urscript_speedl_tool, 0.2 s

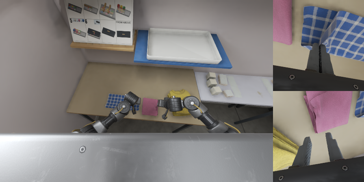R 187 731 306, -13 91 38, -98 -19 10, 30. L -21 786 352, 5 94 33, -99 2 10, 2. Base. Head 0 60. Camera 1621, 0 87 50, 100 0 0

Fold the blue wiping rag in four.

speedl(in_tool([0.000, 0.000, 0.000, 0.00, 0.00, 0.00]), a=5) # right
rq_move(186) # right
speedl(in_tool([0.026, -0.045, 0.058, -0.14, 0.00, 0.06]), a=5) # left
rq_move(244) # left
set_base([0.000, 0.000, 0.00])
set_head([0.00, 0.00])
